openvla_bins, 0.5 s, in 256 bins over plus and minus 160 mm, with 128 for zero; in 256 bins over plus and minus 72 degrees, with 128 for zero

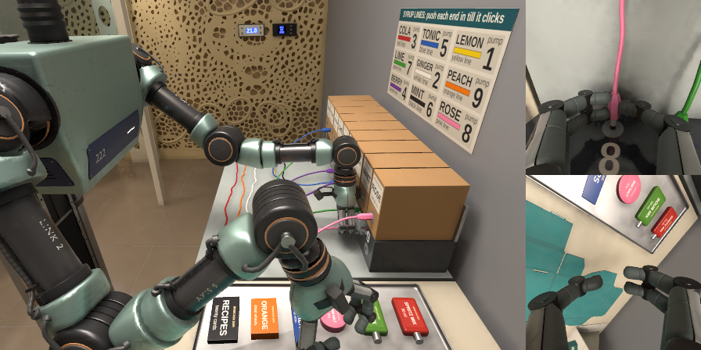R 122 237 452, 43 80 42, 77 -56 30, 25, tips 0 -22 130, 12 20 131, -12 21 131. L 229 155 877, 8 92 40, 5 -40 91, 8, tips 0 14 130, 12 -11 131, -12 -11 131. Base. Camera 592, -3 -88 -47

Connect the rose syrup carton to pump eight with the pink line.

128 128 128 128 128 128 52 128 128 128 128 128 128 128 128 128 138 128 127 127 128 126 0 128 128 128 128 128 128 128 128 129 128 128 128
